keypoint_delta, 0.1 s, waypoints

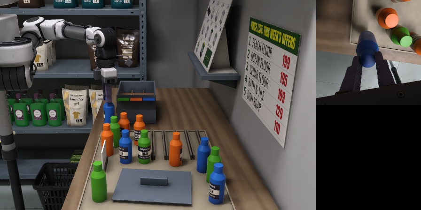R -185 413 1202, 0 100 -1, 41 -1 -91, 23. Base. Camera 587, 0 34 94, 100 -1 0

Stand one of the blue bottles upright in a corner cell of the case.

R503449504509500481491500523 B500500500
